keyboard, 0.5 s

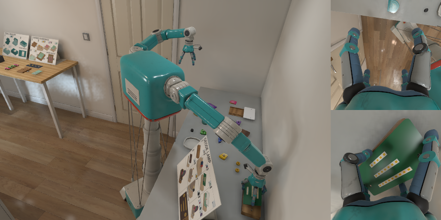R 494 1011 697, -1 100 -2, 94 0 -33, 73, tips 0 -46 123, 90 0 114, 0 41 123, -89 0 115. L 182 619 1560, 0 100 0, 54 0 -84, 126, tips 0 73 123, 73 0 123, 0 -73 123, -73 0 123. Base. Camera 1058, 1 57 82, 100 -2 0

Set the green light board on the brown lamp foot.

R> f2 x16 thumb 0 6 0 index -4 0 3 middle 0 -6 0
